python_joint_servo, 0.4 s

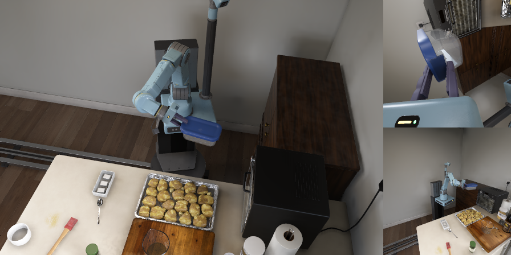R joints 6 20 -28 86 39 110 129, 581 -59 424, 43 81 -40, -19 -36 -92, 28. Torso joints 564. Base. Camera 1583 -199 1497, -67 12 -73, 14 99 4
arm.servo_j([0.098, 0.353, -0.494, 1.508, 0.689, 1.922, 2.246])
arm.gripper.move(0.028)
torso.move(0.564)
base.move(0.000, 0.000, 0.000)

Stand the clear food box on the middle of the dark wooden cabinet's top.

arm.servo_j([-0.056, 0.309, -0.420, 1.501, 0.670, 1.897, 2.311])
arm.gripper.move(0.000)
